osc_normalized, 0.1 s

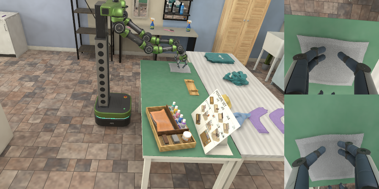R 790 -112 884, -3 0 -100, -100 2 3, 30, tips 0 -24 145, 12 23 146, -12 23 146. L 794 76 881, -1 0 -100, 100 -2 -1, 30, tips 0 24 146, 12 -23 147, -12 -23 146. Base. Camera 243 -2189 1866, 5 83 -56, 100 -2 7

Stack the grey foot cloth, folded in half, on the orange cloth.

[0.002, 0.003, -0.039, 0.000, 0.001, -0.007, 0.52, 0.000, 0.000, 0.000, 0.000, 0.000, 0.000, 0.000, 0.000, 0.000, 0.001, 0.003, -0.035, 0.000, 0.001, -0.007, 0.52, 0.000, 0.000, 0.000, 0.000, 0.000, 0.000, 0.000, 0.000, 0.000, 0.000, 0.000, 0.000]
